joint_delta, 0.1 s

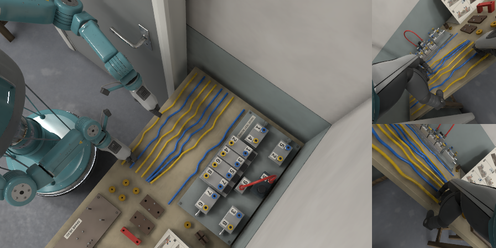R joints 49 3 -75 68 6 -83 93, 512 -26 -2, 0 0 -100, 90 -44 0, 24, tips 16 20 106, 17 74 107, 6 43 75. L joints 54 27 -52 84 43 -63 15, 582 130 121, 0 0 -100, -89 46 0, 35, tips 16 -12 111, 15 -81 112, 7 -44 74. Torso joints 361. Base. Camera 804 -235 1406, -6 25 -97, 98 19 -1

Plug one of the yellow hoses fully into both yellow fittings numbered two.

R500499500494499506500493t501506500i500495500m500500500 L500500500500500500500499t500500500i500500500m500500500
